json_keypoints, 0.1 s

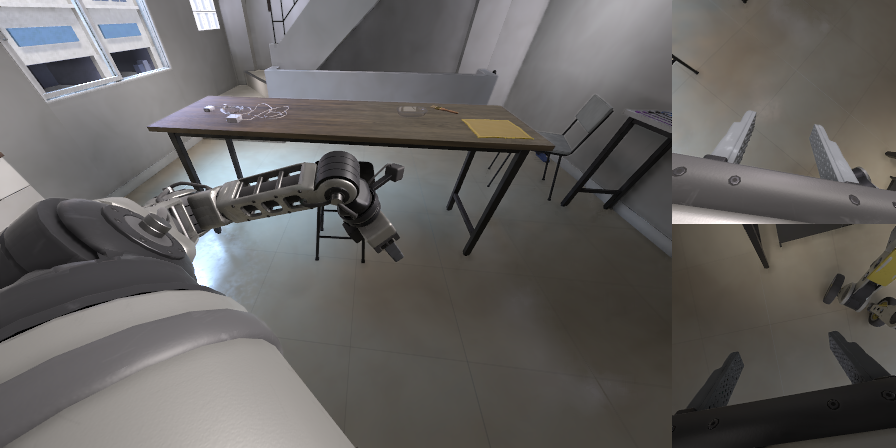R 372 -285 265, -29 -23 -93, -62 78 0, 97. L 413 215 271, 49 -22 -84, -42 -91 0, 62. Base. Head 44 42. Camera 99 59 624, 53 52 -67, 70 -72 0
{"right": {"points": [406.4, -256.6, 376.5, 408.3, -330.4, 265.3, 335.5, -238.8, 264.8]}, "left": {"points": [355.1, 242.4, 372.5, 396.2, 178.3, 271.1, 430.7, 252.6, 271.2]}, "base": [0.0, 0.0, 0.000], "head": [0.773, 0.732]}

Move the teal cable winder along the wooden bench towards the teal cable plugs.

{"right": {"points": [406.9, -256.6, 376.2, 408.7, -330.4, 265.0, 335.9, -238.8, 264.6]}, "left": {"points": [355.5, 242.3, 372.3, 396.5, 178.3, 270.8, 431.0, 252.6, 271.0]}, "base": [34.2, -0.7, -0.065], "head": [0.770, 0.733]}
